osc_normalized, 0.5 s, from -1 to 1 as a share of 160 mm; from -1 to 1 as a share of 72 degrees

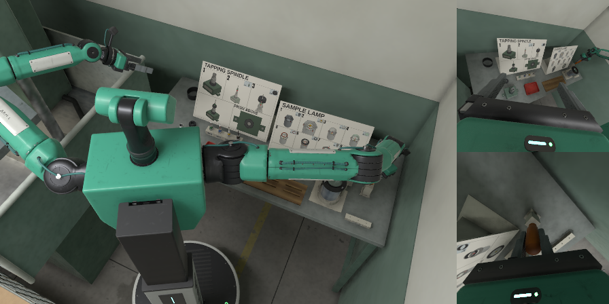R 207 -883 957, -2 0 -100, -93 -37 2, 25. L 562 42 1346, 23 -78 -58, -85 -45 27, 110. Base. Camera -562 -188 2283, 59 -5 -81, -9 -100 -1

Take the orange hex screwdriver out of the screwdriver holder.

[-0.001, 0.000, 0.188, 0.000, 0.000, 0.000, 1.00, 0.000, 0.000, 0.000, 0.000, 0.000, 0.000, -1.00, 0.000, 0.000, 0.000]
